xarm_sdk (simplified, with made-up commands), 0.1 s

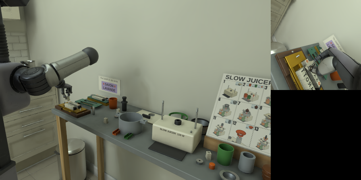R 458 8 930, 14 -1 -99, 99 -3 15, 6, tips 13 25 104, 13 51 105, 6 38 52, -8 36 47. Base. Camera -530 -792 1331, 91 30 -28, 32 -95 2
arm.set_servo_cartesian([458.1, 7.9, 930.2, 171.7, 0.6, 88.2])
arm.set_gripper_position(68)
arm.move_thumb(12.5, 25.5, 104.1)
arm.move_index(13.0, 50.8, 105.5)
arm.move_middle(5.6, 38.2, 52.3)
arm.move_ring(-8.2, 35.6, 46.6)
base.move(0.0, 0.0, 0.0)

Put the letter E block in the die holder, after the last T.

arm.set_servo_cartesian([449.0, 35.8, 915.7, 169.7, 0.7, 71.6])
arm.set_gripper_position(0)
arm.move_thumb(13.7, 39.6, 99.3)
arm.move_index(15.0, 38.0, 100.4)
arm.move_middle(5.5, 38.2, 52.2)
arm.move_ring(-8.2, 34.8, 47.1)
base.move(0.0, -0.1, 0.0)
